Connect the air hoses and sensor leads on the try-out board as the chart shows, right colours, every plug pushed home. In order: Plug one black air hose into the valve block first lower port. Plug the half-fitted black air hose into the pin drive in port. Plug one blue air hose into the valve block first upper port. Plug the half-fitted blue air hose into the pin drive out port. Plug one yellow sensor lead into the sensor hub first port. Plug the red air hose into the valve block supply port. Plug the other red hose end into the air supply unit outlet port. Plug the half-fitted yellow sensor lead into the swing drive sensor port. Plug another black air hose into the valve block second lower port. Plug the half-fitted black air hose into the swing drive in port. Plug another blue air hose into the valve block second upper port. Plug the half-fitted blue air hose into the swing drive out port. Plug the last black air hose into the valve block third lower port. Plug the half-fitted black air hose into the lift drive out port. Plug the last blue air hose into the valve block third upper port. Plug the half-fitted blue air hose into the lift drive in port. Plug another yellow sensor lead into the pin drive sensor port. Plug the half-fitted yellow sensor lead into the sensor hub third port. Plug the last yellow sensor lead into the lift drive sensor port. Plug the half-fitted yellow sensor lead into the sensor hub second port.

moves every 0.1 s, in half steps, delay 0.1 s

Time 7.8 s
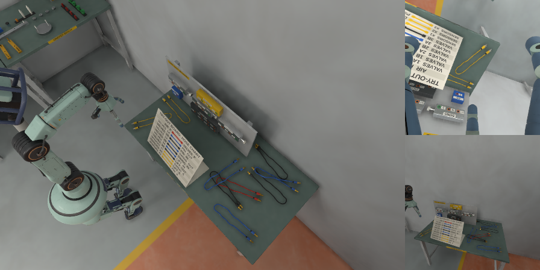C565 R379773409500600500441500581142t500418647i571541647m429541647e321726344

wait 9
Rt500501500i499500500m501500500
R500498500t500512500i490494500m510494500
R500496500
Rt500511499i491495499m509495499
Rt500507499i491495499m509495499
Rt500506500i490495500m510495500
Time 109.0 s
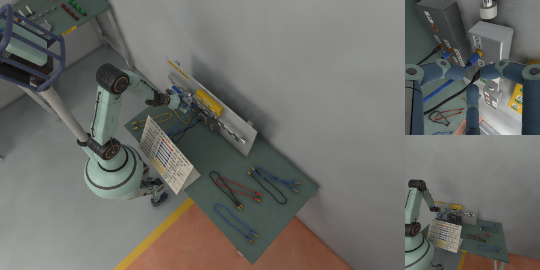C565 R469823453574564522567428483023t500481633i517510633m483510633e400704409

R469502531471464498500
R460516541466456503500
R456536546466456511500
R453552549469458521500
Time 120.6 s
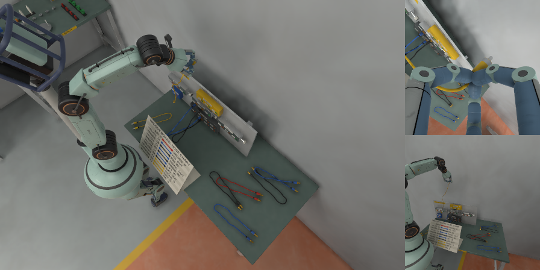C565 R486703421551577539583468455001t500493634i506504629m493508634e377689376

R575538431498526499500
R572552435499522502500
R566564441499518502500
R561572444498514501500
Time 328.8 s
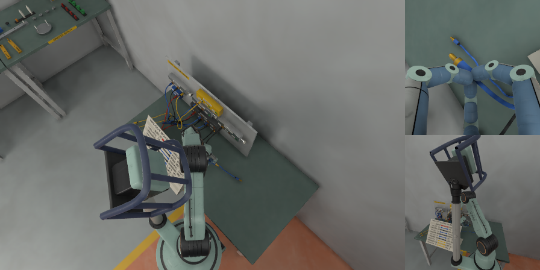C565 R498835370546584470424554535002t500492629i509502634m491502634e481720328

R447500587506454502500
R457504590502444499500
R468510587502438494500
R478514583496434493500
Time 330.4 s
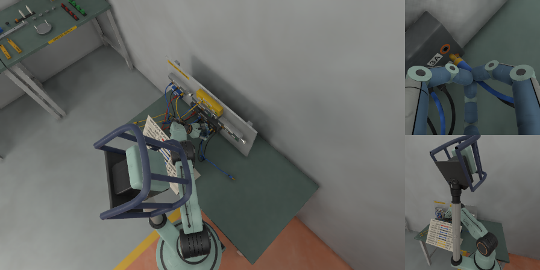C565 R498857418571569514464553423002t500492629i509502634m491502634e470755346

R502502501
hold
Ri485495489
Rm515495489
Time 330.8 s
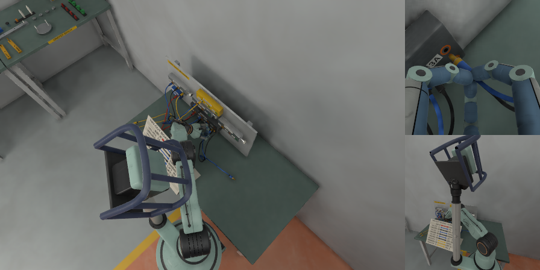C565 R498857418571569515464553423002t500492630i509501634m491502634e470755346

R503500503500504500500
R506502508501506502500
R506504510501506502500
R506502510501506502500
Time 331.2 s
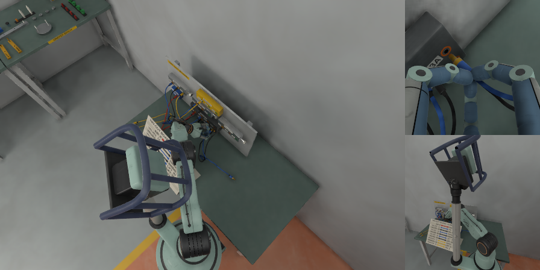C565 R499857419571569513462553424002t500492630i509501634m491502634e470757347

hold
hold
hold
R500500500
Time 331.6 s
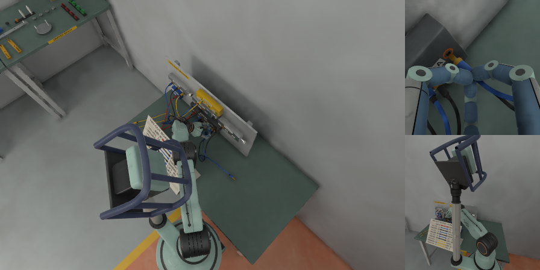C565 R500858420571570512460553426002t500492630i509501634m491502634e471758347

hold
R502500501498500501500
R503498503
R507498506
R510500509501500498500
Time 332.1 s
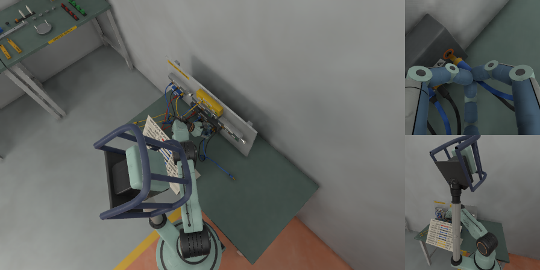C565 R500857421570570511460552425001t500492630i509501634m491502634e471758348

R513500514505496495500
R516500517508492492500t500504498
R521500520511490489500
R521500520511492491500
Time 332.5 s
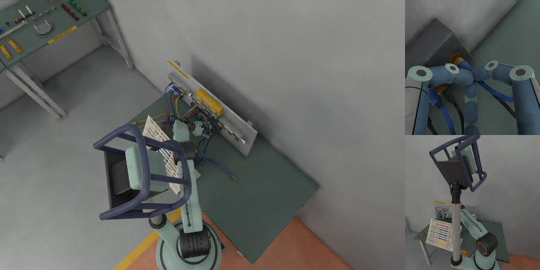C565 R502857423573567516464557426001t500493630i509503634m491503634e471759348

R523498523t500503498
R521500520
R519502515
hold
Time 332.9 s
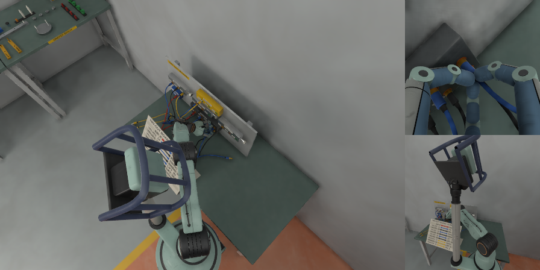C565 R503857424574564520468560427002t500495629i510506634m492506634e472759348

hold
hold
R509502506
R502500501
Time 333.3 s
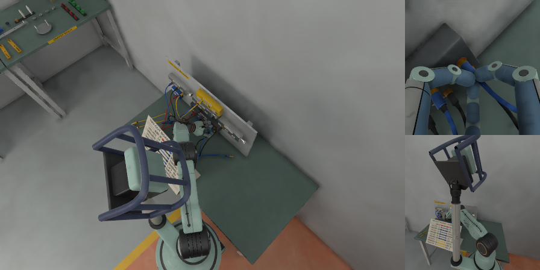C565 R503857424574564521468560427001t500495629i510505634m491505634e472759348

R498500499
R498500499501500498500
Rt500499499i490496492m509496492
Rt500493502i500502497m500502497
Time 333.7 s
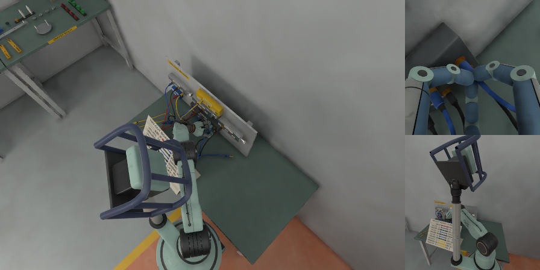C565 R503857424575563521469561427001t500493630i509503634m491503634e471758348

Rt500488503i507506498m493506498
Ri508507499m491507499
Rt500493502i508507500
Ri504503501m496502501
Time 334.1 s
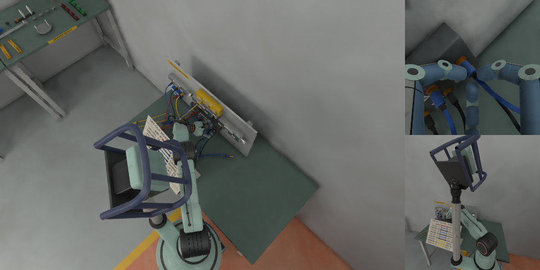C565 R503857424575563521469561427021t500481633i516509632m484509632e471758348

Ri501501500
R500498500
R496494499
R490490499
R484482500
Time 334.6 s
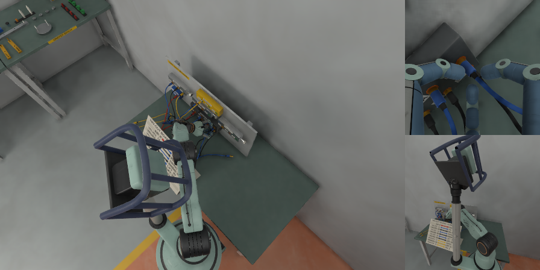C565 R502856424575563521469561427024t500480633i517510632m483510633e471758347

R478474498
R474472497
R476474496
R484484498
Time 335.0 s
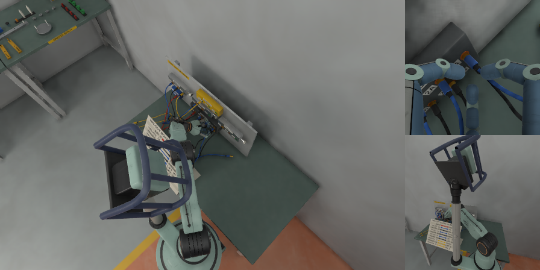C565 R497851423575563521469561427024t500480633i517510632m483510633e468754346

hold
hold
hold
R490484491503506503500
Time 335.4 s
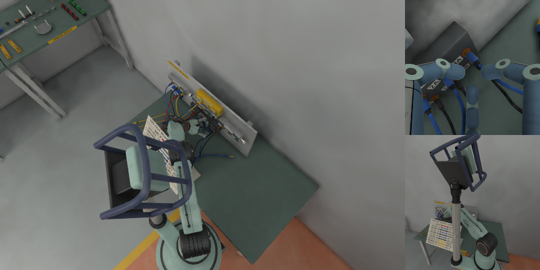C565 R496849423575563520468561427024t500480633i517510632m483510633e468754346

R477464479507510506500
R474450460503510505500
R477442440495508503500
R490444423487506501500
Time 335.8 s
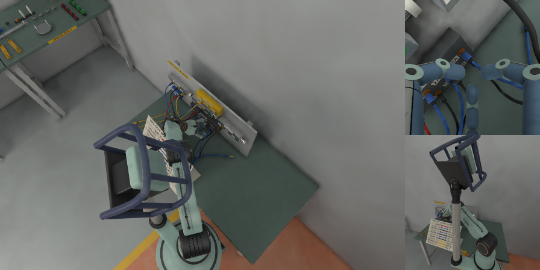C565 R491838413574566516462560430024t500480633i517510632m483510633e466742341

R505454412480502497500
R521466406476500496500
R534480404474500497500
R549498410476500498500
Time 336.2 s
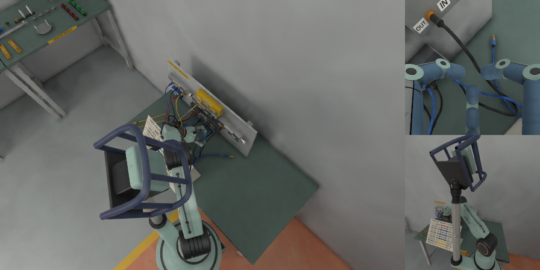C565 R496832392575566506464549421024t500480633i517510632m483510633e469728333

R559516419480502497500
R570534432486506498500
R576548450494510500500
R577564469505514503500
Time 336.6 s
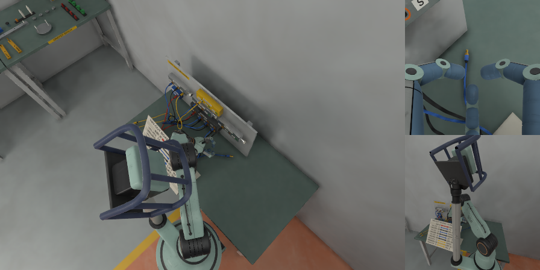C565 R512840379575566498460543419024t500480633i517510632m483510633e476726332

R573574484515520504500
R562578500527530507500
R555582511537538510500
R539574517544544512500
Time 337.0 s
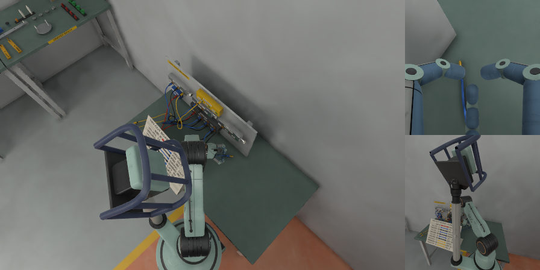C565 R525858379570571494440555443024t500480633i517510632m483510633e485736339

R527566522548548513500
R514556526546548512500
R507548529542544511500
R503540528539538510500
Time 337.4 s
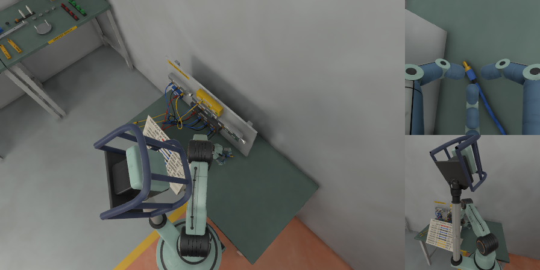C565 R527869384563578495423561483024t500480633i517510632m483510633e491744343

R500532523530530510500
R500524516521522508500
R499518512513514506500
R498508506507506504500
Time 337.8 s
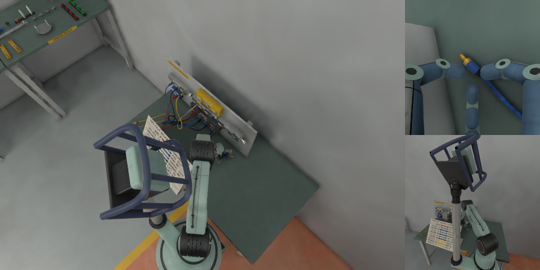C565 R527875388557582498418557508024t500480633i517510632m483510633e492748344

R499502502
hold
R500500500500500500500
R502500501
R508504500
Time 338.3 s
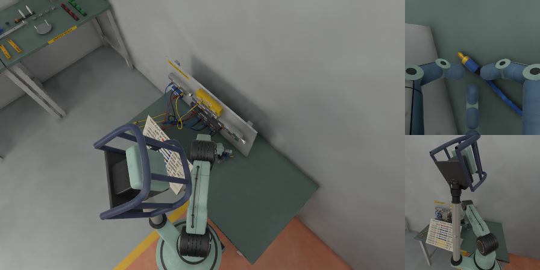C565 R527875388557582498418557509024t500480633i517510632m483510633e493748344

R512508501
R508514500
R502518501
R500518500
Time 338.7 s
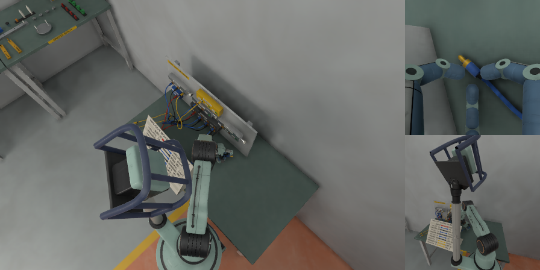C565 R529878388557582498418557509024t500480633i517510632m483510633e494751345

R500516500
R500510500
hold
hold
